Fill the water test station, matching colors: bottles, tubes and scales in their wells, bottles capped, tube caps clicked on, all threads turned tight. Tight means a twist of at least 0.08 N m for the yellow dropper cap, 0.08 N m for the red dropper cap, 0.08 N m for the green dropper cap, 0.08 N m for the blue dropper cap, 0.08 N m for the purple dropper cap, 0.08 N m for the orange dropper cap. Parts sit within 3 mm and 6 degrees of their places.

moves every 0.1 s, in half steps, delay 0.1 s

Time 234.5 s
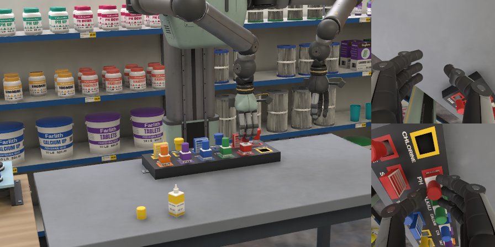C515 R546625696500600501518501402019t500483645i523513645m500520647r477513645e501514650 L616616726500600500456500410036t500528645i523474647m500474647r477475647e659511772

R499504497500508500500t500518492m500480493
R500504500500534500500t500514494m500481494
R500506500500566500500t500509497i500502501m500484495r500502501
R501506498502592501500t500504499i500504502m500486496r500504502
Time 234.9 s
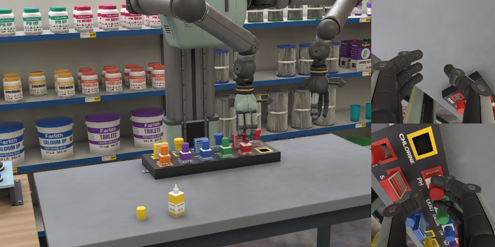C515 R546625696500600500500500400018t500487643i523505643m500522648r477506643e500516650 L616616726500600500456500410036t500528645i523474647m500474647r477475647e659511772

R499504497502608501500
R499506496500614500500i500503501r500503501
R499506496501616498500t500505498i500502501r500502501
R499506496503614499500t500504499i500502501m500489497r500502501e501510503
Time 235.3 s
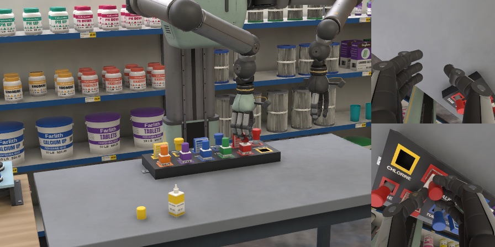C515 R546625696500600500435500424019t500485645i523509645m500521647r477509644e498522650 L616616726500600500456500410036t500528645i523474647m500474647r477475647e659511772

R499506496502618501500m500488497r500502501e513500506
R499506496502616501500i500502500m500487496e511502506
R499506496500616500500m500490497e509498503
R497506495500618500500t500505498r500501500e507506504
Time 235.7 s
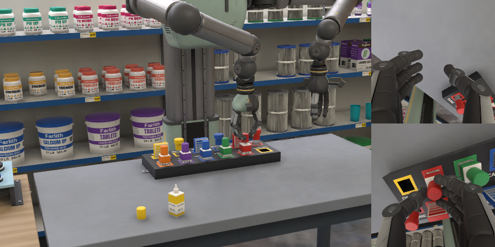C515 R547626696500600500401500512019t500483645i523511645m500520647r477511645e497523650 L616616726500600500456500410036t500528645i523474647m500474647r477475647e659511772

R497506497502616501500t500504498e509494503
R497506497503616499500t500505498m500489497r500501500
R497506497502616501500t500507497e511492504
R497504497502614501500t500511496i500498499m500488496r500498499
